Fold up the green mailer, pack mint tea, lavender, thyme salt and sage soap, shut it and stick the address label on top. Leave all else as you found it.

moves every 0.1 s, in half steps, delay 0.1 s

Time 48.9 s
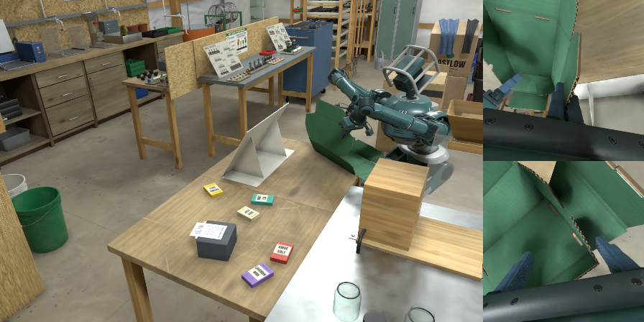C527 R620710708456590493503509600100e631649784 L606684648473584546409493459003e691668626

R515418496497506496500e527468504
R506424496494498495500e517480515
R489446495483482485500
R471468490474466476500
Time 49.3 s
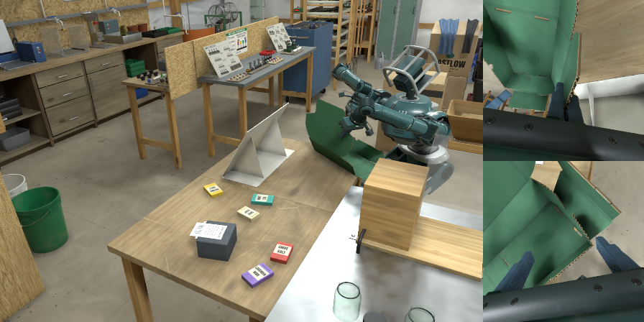C527 R623692707459591492506512599100e635644787 L607684648473584547409493459002e691668626

R453482491468458471500
R447488490468456471500
R446496492468456471500
R451504491468458471500
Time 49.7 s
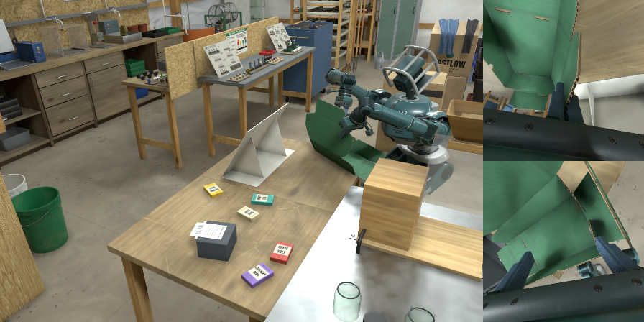C527 R615688705481592466485532594100e628654797 L607684648473584547409493460002e690668626

R454516493468458471500
R461524494469460472500
R475520497479474483500
R492510498492490494500
